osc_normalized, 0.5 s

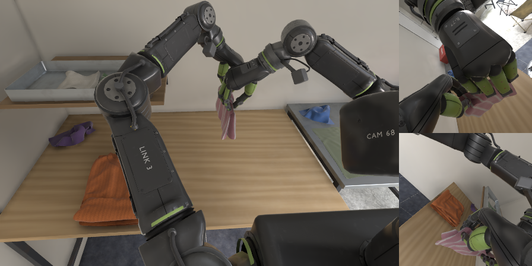R 459 96 448, 21 6 -98, -2 100 5, 0, tips 15 46 121, 22 60 125, 4 59 124, -12 56 122, -27 57 109. L 558 101 453, 17 6 -98, -2 100 6, 0, tips 17 -47 121, 21 -61 126, 4 -60 125, -13 -55 122, -27 -57 110. Base. Camera -46 230 777, 76 -6 -65, -6 -100 1

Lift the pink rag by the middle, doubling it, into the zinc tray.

[0.029, 0.344, 0.345, 0.054, -0.091, 0.012, 1.00, 0.000, 0.000, 0.000, 0.000, 0.000, 0.000, 0.000, 0.000, 0.000, 0.000, 0.000, 0.000, 0.000, 0.000, 0.000, 0.025, 0.343, 0.345, 0.050, -0.065, 0.015, 1.00, 0.000, 0.000, 0.000, 0.000, 0.000, 0.000, 0.000, 0.000, 0.000, 0.000, 0.000, 0.000, 0.000, 0.000, 0.000, 0.000, 0.000, 0.000]
